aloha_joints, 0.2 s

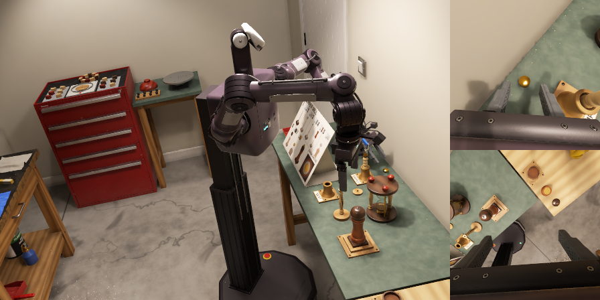R joints 147 28 -147 80 -80 51 122, 533 -299 453, 0 0 -100, 0 -100 0, 110. L joints 70 84 -120 99 2 1 -104, 478 400 63, 65 -26 -72, -37 -93 0, 48. Torso joints 828. Base. Camera 831 -1342 1222, -49 71 -51, 86 48 -16
[1.221, 1.471, -2.086, 1.729, 0.039, 0.018, -1.808, 0.43, 2.562, 0.480, -2.559, 1.395, -1.391, 0.883, 2.124, 1.00, 0.828, 0.000, 0.000, 0.000]

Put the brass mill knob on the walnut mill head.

[1.241, 1.349, -2.152, 1.632, 0.089, 0.006, -1.750, 0.43, 2.560, 0.479, -2.560, 1.393, -1.391, 0.883, 2.123, 1.00, 0.828, 0.000, 0.000, 0.000]
